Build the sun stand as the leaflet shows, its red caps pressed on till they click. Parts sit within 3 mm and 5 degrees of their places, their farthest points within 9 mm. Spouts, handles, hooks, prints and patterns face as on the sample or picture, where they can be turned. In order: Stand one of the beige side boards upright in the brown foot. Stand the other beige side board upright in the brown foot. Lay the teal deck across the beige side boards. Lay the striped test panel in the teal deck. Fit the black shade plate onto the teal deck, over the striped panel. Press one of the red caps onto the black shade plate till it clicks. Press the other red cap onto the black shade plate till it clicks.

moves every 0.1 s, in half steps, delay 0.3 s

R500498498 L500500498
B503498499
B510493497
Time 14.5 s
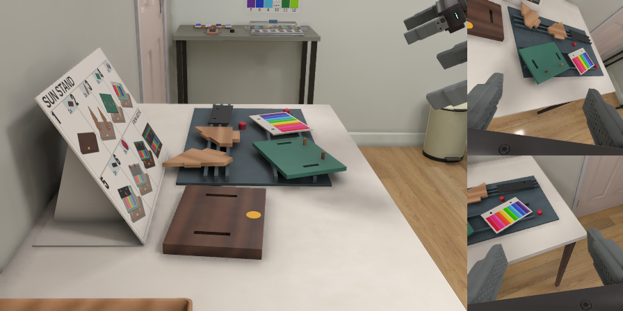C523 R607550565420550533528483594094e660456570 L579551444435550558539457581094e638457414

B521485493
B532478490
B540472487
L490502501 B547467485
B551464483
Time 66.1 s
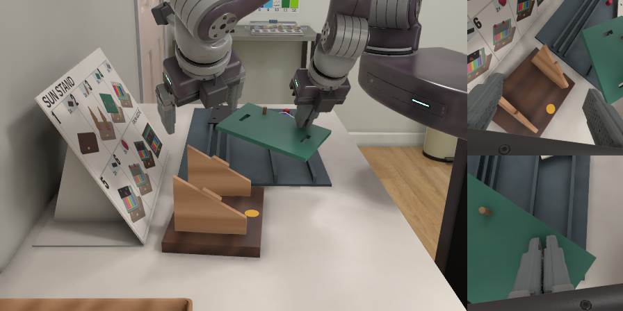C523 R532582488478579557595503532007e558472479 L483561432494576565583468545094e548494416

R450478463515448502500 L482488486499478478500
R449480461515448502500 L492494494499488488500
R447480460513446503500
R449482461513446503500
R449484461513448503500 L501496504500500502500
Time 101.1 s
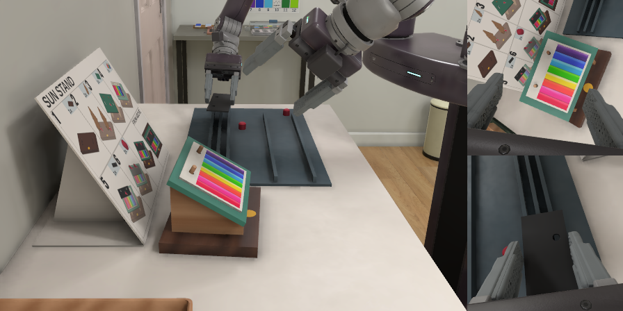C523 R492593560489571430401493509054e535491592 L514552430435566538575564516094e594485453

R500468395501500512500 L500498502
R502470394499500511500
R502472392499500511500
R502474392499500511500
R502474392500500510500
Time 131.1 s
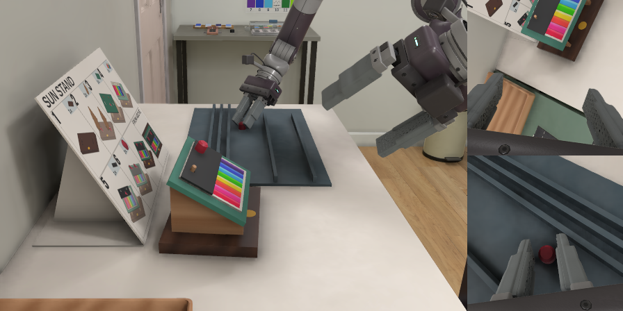C523 R506609558451571450429500570028e566507573 L534552392434566535574564520094e612484420

hold
hold
R500496502
R500478502
R502460500
R502450500
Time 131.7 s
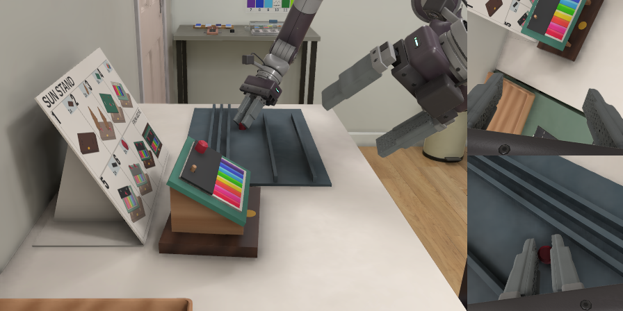C523 R506608558451571450429500570018e566507573 L534552392434566535574564520094e612484420

R502454500
R502470500
hold
hold
hold
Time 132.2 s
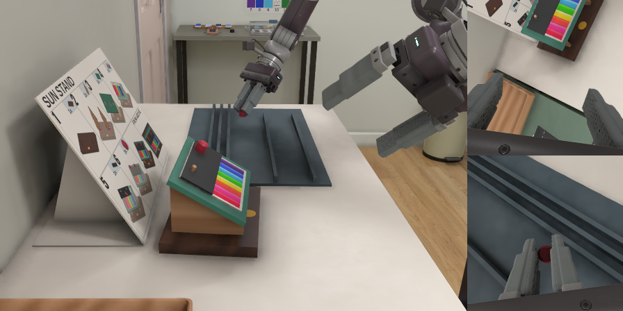C523 R506599558451571450429500570018e569499572 L534552392434566535574564520094e612484420

R497486480501494506500
R495472456502488510500
R493460428505482513500
R490454408506480515500
R489456396505480513500
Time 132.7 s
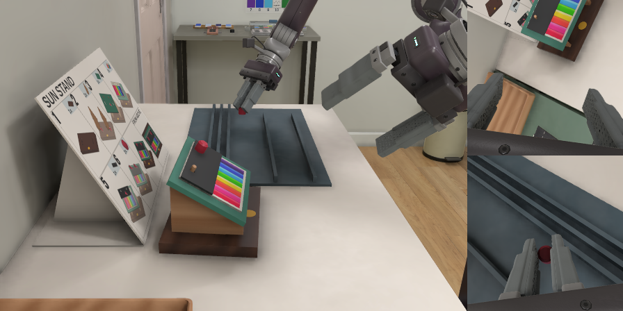C523 R505596554451570448426497567018e569498569 L534552392434566535574564520094e612484420

R489460394505482511500
R488464392503484512500
R488466392503484512500
R488468392503484512500
R488470392503486512500
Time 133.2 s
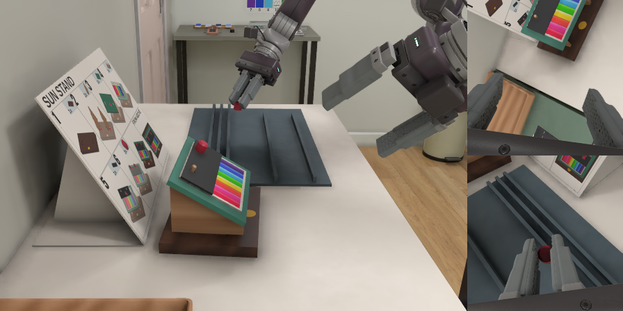C523 R502586528452567444417485554018e572492555 L534552392434566535574564520094e612484420

R488472392503486512500
R486472392503486512500
R486474392504486509500
R488474390504486509500
R488476390503486512500
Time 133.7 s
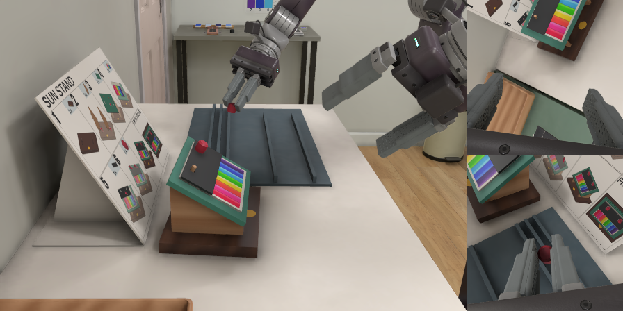C523 R498579499453565441413475542018e573491542 L534552392434566535574564520094e612484420

R488478390503486512500
R488480392503486512500
R486482392503486512500
R486486390505484511500
R488490390505482513500
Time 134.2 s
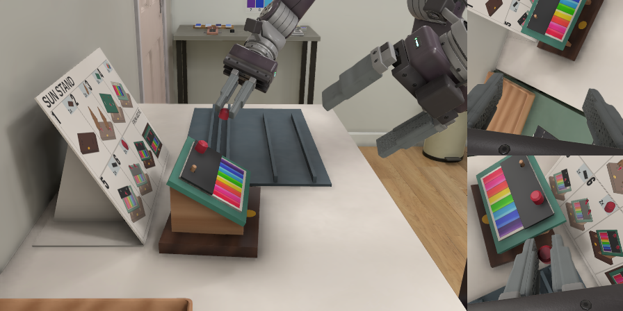C523 R495574470454563438411465529018e570493528 L534552392433566535574564520094e612484420

R488496392506480515500
R488502398504480517500
R485516428504482516500
R482524461502488510500
R487518487
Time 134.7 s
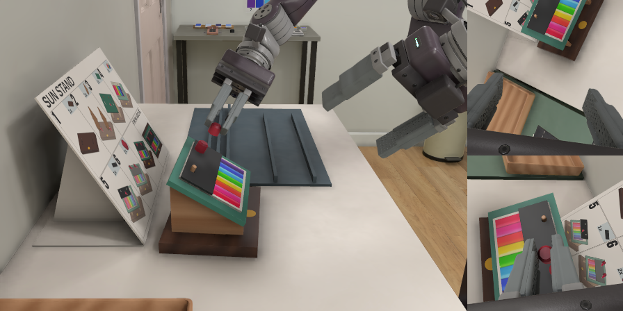C523 R491573442458562434412454512018e564499513 L534552392433566535574564520094e612484420

hold
R501500504500500502500
hold
hold
hold
